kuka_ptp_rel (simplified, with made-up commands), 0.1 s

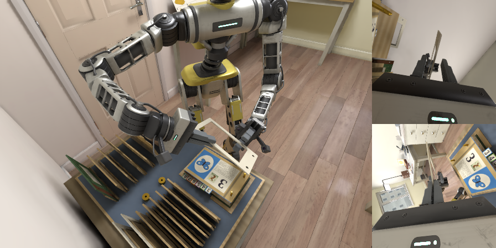R joints 69 65 -69 90 -47 63 14, 492 -213 232, 16 83 -53, 3 -54 -84, 3. L joints 17 5 -48 80 12 29 -65, 480 -105 161, 60 -66 44, -3 54 84, 36. Torso joints 387. Base. Camera 804 -340 642, -69 14 -71, 28 96 -7

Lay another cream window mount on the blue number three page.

R: GRIP(0.0)
L: PTP_REL {A1 0.02, A2 -0.01, A3 0.02, A4 0.07, A5 0.00, A6 -0.10, A7 0.00}
L: GRIP(0.4)
